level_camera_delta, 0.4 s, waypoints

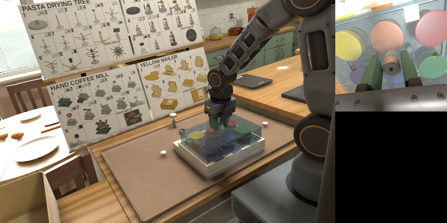R 130 417 773, -7 99 15, 90 0 44, 34. Base. Camera 552, -5 41 91, 99 13 0

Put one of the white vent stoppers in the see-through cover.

R444464505501499501503 B500500500
